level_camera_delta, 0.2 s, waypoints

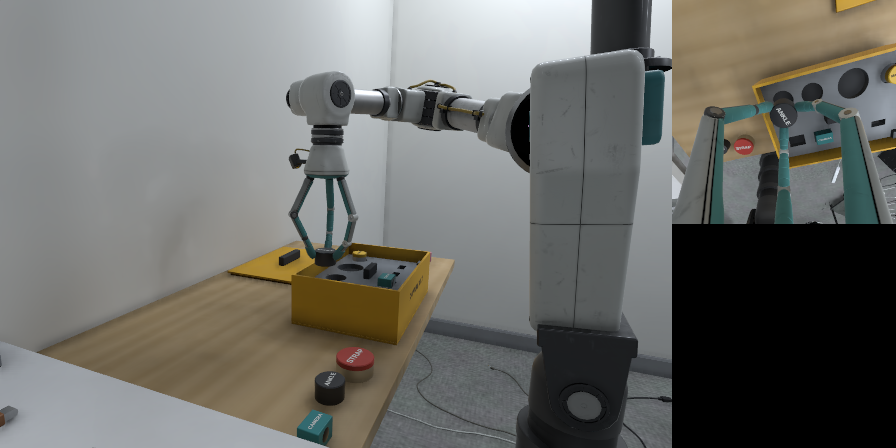R -16 202 768, 0 100 0, 92 0 39, 37, tips 0 -25 200, 21 13 199, -22 12 199. Base. Camera 343, 0 19 98, 100 -2 0

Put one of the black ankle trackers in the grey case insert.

R499506498499500500485t500508498i490493497m509494497 B500500500
